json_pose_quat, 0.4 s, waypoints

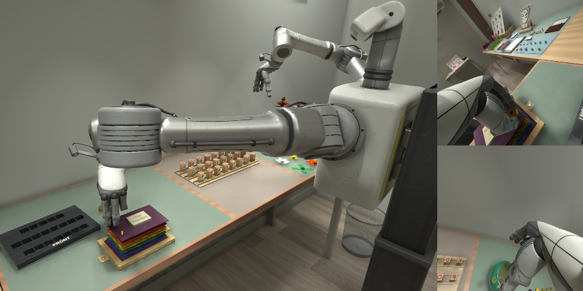R 602 -304 318, 0 0 -100, 87 -49 0, 104, tips 9 -10 133, 25 112 135, 7 113 135, -11 113 131. L 476 527 97, -1 -2 -100, 92 -39 0, 18, tips 16 -32 134, 26 -65 135, 7 -67 135, -11 -47 60. Base. Camera -161 834 569, 62 -70 -36, -73 -68 5
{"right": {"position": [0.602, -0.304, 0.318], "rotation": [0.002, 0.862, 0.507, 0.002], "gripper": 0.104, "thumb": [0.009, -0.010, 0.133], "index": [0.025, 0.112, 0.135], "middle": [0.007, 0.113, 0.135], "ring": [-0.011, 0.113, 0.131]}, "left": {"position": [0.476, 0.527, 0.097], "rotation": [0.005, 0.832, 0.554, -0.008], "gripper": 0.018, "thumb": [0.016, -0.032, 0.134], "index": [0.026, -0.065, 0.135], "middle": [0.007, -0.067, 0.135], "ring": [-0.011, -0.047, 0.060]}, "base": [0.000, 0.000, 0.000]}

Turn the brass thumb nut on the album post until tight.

{"right": {"rotation": [0.001, 0.862, 0.507, 0.002]}, "left": {"position": [0.475, 0.526, 0.096], "rotation": [0.004, 0.832, 0.555, -0.005], "gripper": 0.021, "thumb": [0.015, -0.031, 0.134], "index": [0.026, -0.067, 0.135], "middle": [0.007, -0.068, 0.135], "ring": [-0.011, -0.046, 0.060]}}
